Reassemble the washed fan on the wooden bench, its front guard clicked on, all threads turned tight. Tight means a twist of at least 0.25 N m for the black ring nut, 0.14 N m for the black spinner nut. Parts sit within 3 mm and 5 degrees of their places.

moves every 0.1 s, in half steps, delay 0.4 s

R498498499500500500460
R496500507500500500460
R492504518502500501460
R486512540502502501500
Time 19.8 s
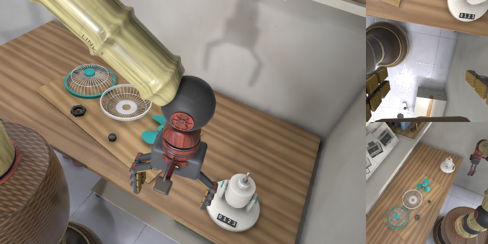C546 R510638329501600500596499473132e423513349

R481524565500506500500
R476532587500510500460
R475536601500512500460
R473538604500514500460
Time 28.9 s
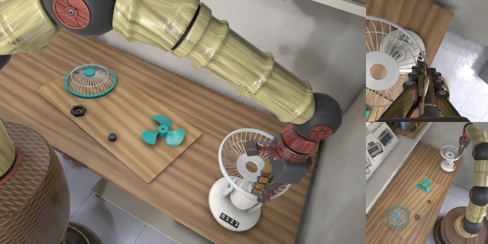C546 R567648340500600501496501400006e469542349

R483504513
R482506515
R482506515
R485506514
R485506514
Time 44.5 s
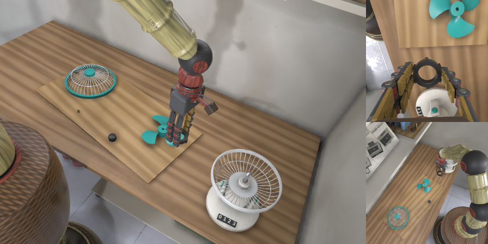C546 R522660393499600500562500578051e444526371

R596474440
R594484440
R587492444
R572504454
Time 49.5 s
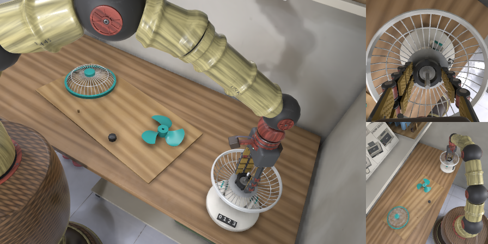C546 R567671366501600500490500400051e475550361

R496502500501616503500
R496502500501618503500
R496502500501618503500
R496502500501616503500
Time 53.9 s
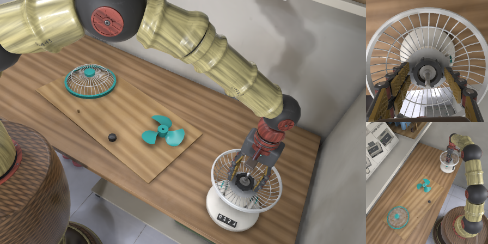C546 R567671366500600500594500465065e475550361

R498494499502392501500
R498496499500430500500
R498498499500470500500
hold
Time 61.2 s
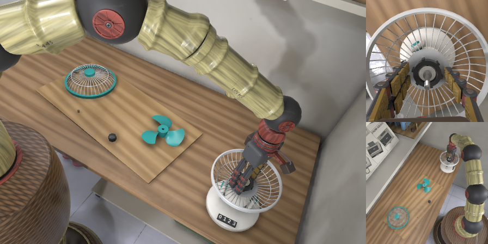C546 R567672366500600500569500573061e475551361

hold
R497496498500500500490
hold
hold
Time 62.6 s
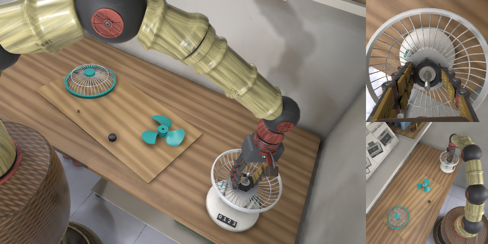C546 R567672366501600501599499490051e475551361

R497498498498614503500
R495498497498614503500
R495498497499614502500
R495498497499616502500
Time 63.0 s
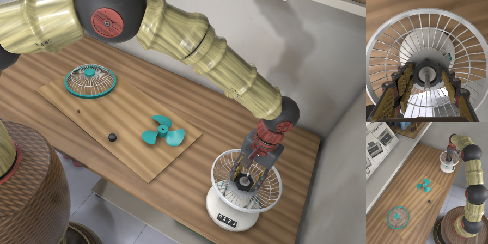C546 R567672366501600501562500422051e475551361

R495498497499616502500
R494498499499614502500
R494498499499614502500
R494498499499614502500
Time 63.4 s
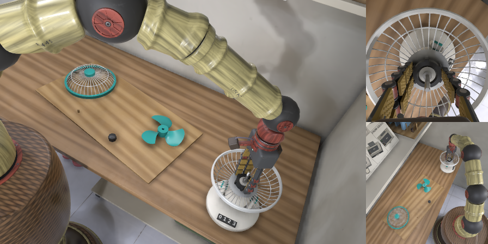C546 R567672366501600500488500401051e475551361

R494498499498616503500
R494498499498616503500
R496498500500614504500
R496498500501614503500
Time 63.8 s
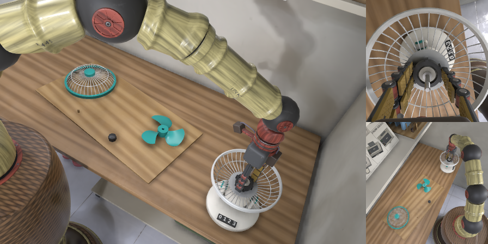C546 R567673366501600500421501439051e475551361

R496498500501614503500
R496498500501616503500
R496498500501614503500
R496498500501610503515
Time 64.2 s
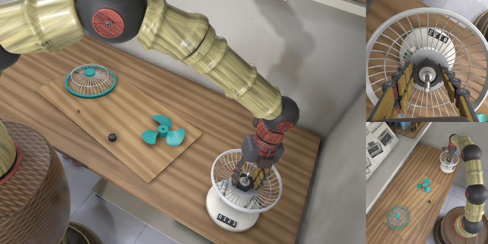C546 R567673365501600500401501513051e475551361

R496496500501588503500
R496496500501562503500
R497496498501532503500
hold
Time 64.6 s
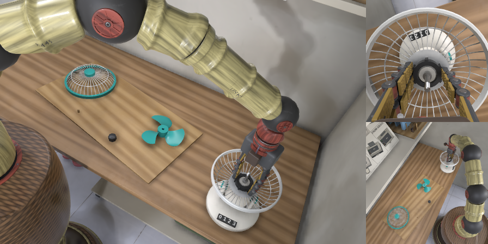C546 R567673365501600499440501580051e475551361

hold
hold
hold
hold
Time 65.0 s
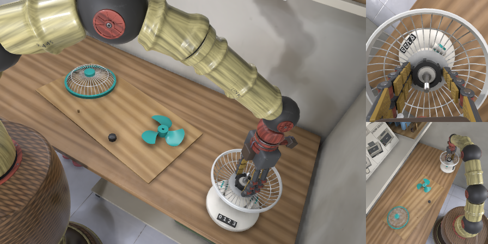C546 R567673366500600500474500597067e476551361

R497496501501456498500
R497496501503414499500
R498496499502388501500
R499496497500388500500
R498496499501388498500
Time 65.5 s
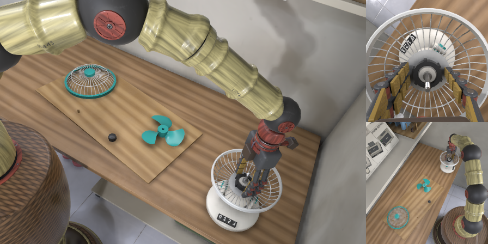C546 R567673365499600500472500596066e476551361

R496494500503388499500
R497494498502386501500
R497496498500386500500
R498498499500388500500
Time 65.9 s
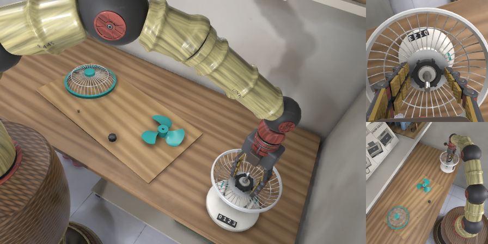C546 R567673366500600500414500551066e476551361

R498498499502388501500
R498496499502388501500
R497496498503388499500
R497496498501388498500
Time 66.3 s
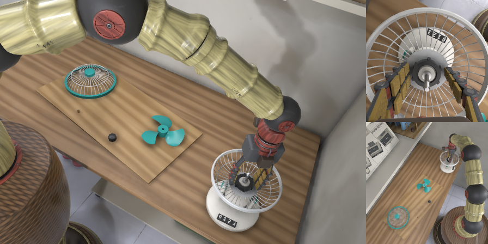C546 R567673366500600499403500476066e475551361

R497496498501388498500
R496496500500386500500
R497496498502386501500
R498496499502388501500
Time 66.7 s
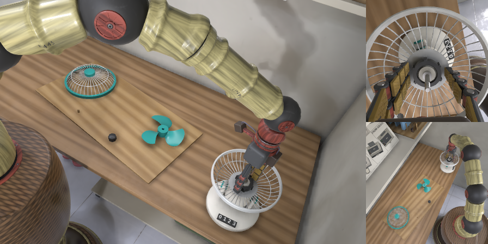C546 R567673366500600500448500415066e475551361

R498496499501388498500
R498496499501388498500
R497496498500388500480
R497496498500388500500
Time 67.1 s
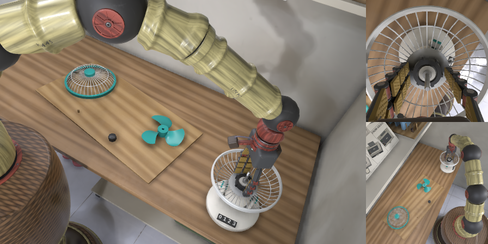C546 R567673366500600500523500403066e475551361

R497496498502394501500
R497496498502430501500
hold
R497498501501496498500
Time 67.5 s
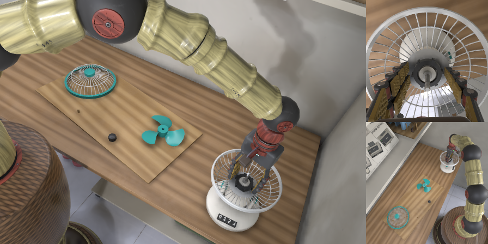C546 R567673366500600500585500447066e475551361

R496496500
hold
hold
R496498500500500500490
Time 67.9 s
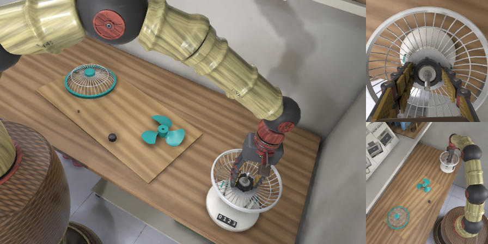C546 R567673365500600500599500485052e475551361

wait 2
R496498500500546500500
R496500500498592499500
R497500501498618499500
R497500501498620499500
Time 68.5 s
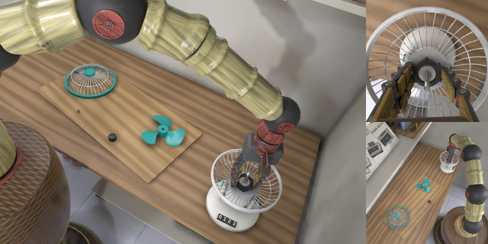C546 R567673365500600500599500485052e475551361

R497500501497620501500
R498500499497620501500
R498500499497620501500
R497500498497620501500
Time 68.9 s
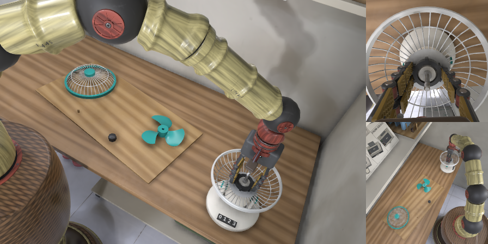C546 R567673366500600501574500432051e475551361

R497500498497620501500
R497500498496620502500
R497500498496620502500
R497500498496620502500
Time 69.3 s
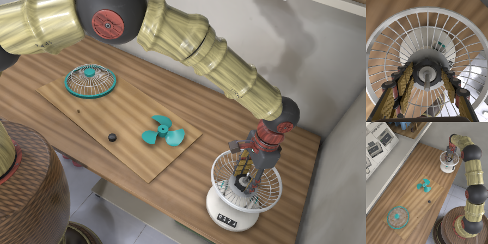C546 R567673366501600501500501400051e475551361

R497500498498620503500
R495500497498618503500
R495502497498604503500
R495502497498584503500
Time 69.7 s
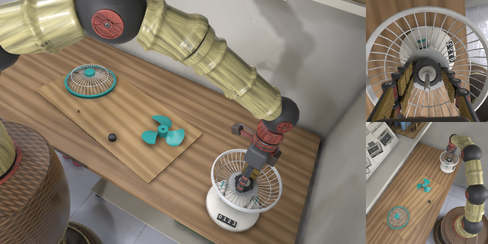C546 R567673366501600501427501432051e475551361

R495504497500562504500
R495504497500544504500
R495504497500524504500
hold
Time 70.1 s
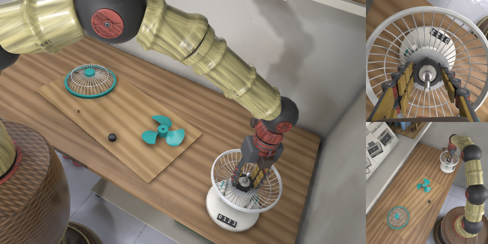C546 R567673366502600500400502501051e475551361

hold
R495502497500504504515
R495498497
hold
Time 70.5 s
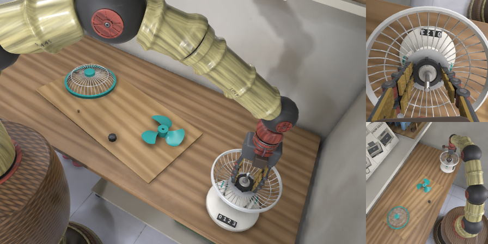C546 R567673366502600500403502525051e475551361

hold
hold
hold
hold
hold
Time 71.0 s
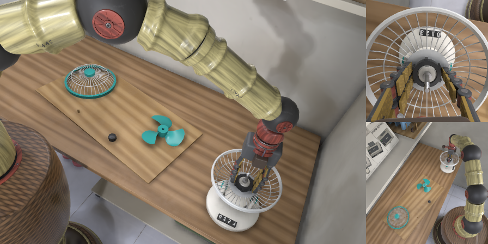C546 R567673365500600500404500527061e476552361

hold
R498482499500500500485
R498466499
R498436499500494500500
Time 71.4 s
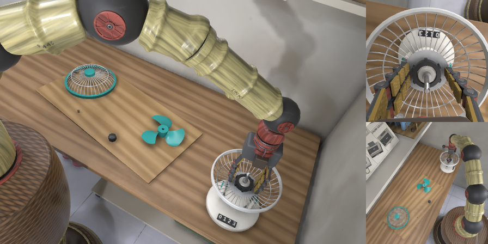C546 R567673366500600500404500527066e476552361

R492416502500486500500
R480408519500482500500
R461424540500480500500
R441458563500480500500
R428490579500480500500
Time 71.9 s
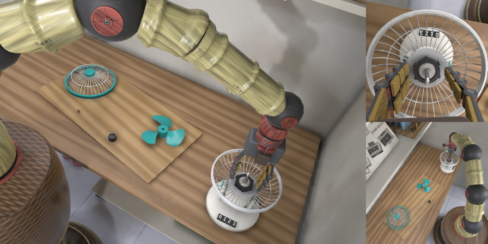C546 R567665366500600500403500525066e472547361

R422514585501480503500
R425518584502478501500
R424522581502478501500
R422524580502480501500
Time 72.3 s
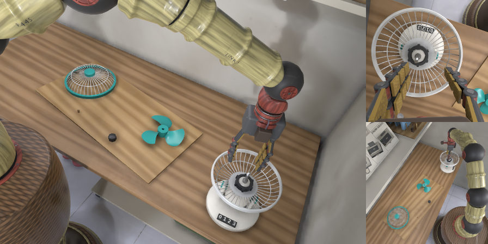C546 R559653375500600499401501511063e463537366

R422530580502480501500
R427536580502480501500
R429546577500480500500
R433552574500480500500
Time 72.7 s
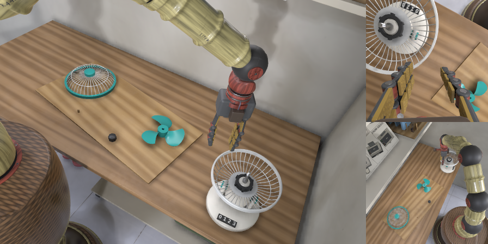C546 R544658392500600499400500496051e455533373

R432560572502480501500
R435560571502480501500
R433560570502480501500
R435558571502480501500
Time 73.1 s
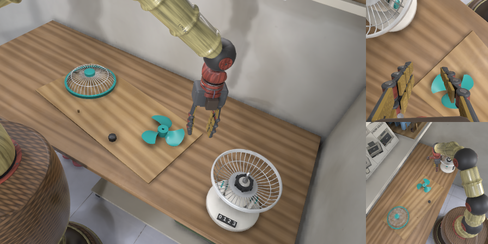C546 R530667408500600499402500482051e451534381

R435558566502480501500
R442554561502480501500
R454548550502480501500
R463542537503480499500
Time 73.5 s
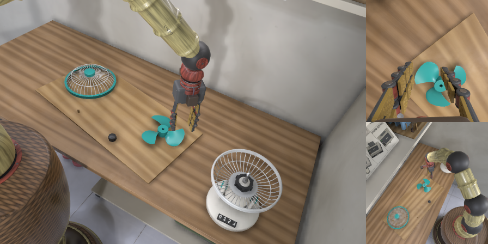C546 R517679423500600499405500469051e450538390

R477528524503482499500
R484518512501486498500
R494506503500492500500
R496502500
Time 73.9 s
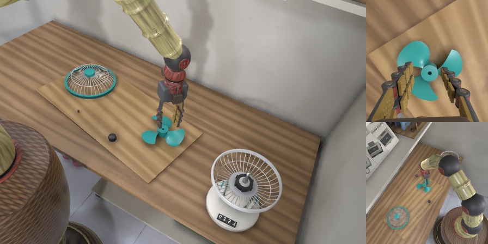C546 R507691435499600499410499456051e450542398

hold
hold
Re509496505
hold
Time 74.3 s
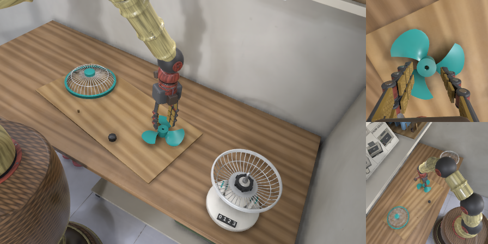C546 R504695438500600499414499448051e450544400

hold
hold
R499508497
R499518497
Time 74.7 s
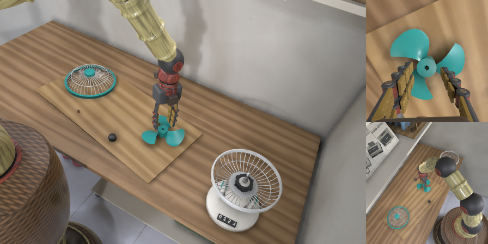C546 R504695438500600499414499448051e450544400

R499524497
R498520499501498498481
R498512499
R497504498
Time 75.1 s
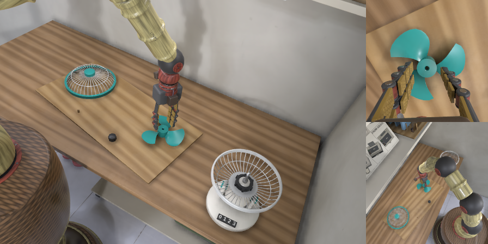C546 R504697438500600499414499448051e451545401

hold
hold
R498500499
hold
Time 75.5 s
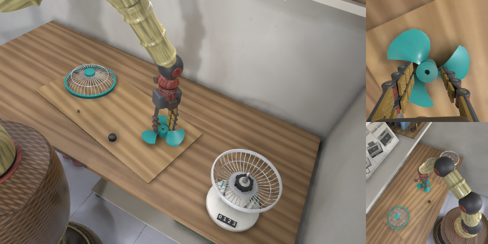C546 R505700438500600500415500448051e452547401

hold
R497488498
R497472498
R502442497502496501490
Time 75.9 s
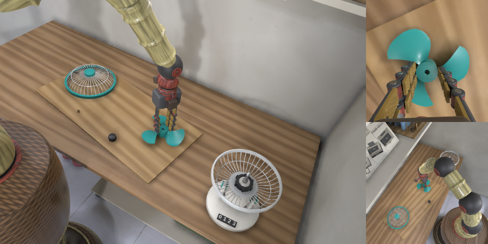C546 R505700438501600500415500448040e452547401

R507416488502488501500
R521404471500476500500
R536406453499466502500
R550414441499462502500
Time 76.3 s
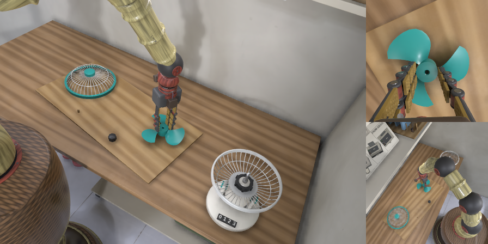C546 R505695438500600500415500447040e450544400

R556420438499460502500
R555422435500458500500
R555420435500458500500
R554420434498460499500
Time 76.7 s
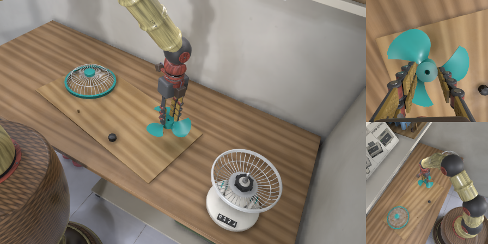C546 R511677430500600500428500431040e447535391

R555422432498460499500
R557428431498458499500
R562436427500458500500
R565450422500460500500
